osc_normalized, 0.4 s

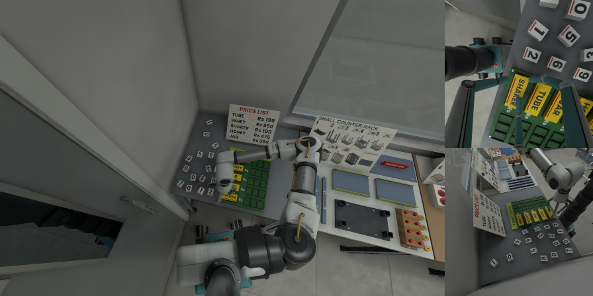R 310 -47 55, -5 3 -100, 86 -51 -6, 53, tips 0 -32 199, 28 16 199, -29 17 199. Base. Camera 42 -15 1153, 45 -5 -89, -12 -99 0

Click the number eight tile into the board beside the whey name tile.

[0.474, 0.366, 0.017, 0.217, 0.183, -0.723, 0.41, 0.000, -0.019, 0.005, 0.012, 0.000, 0.004, 0.000, -0.001, 0.005, 0.000, 0.000, 0.000]
